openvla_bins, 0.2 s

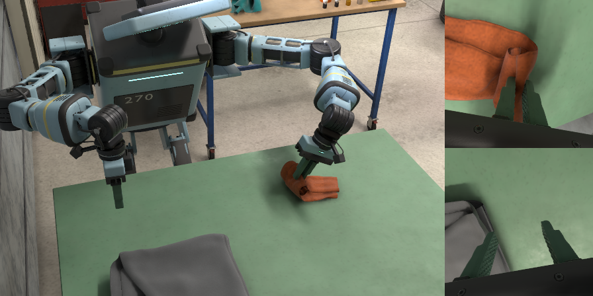R -262 120 1416, 2 86 51, -24 -49 84, 61. L 228 81 1656, -44 78 44, -87 -26 -42, 11. Base. Camera 1091, 0 -81 -59

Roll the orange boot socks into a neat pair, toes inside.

128 128 128 128 128 128 141 132 129 130 123 119 149 18 128 128 128
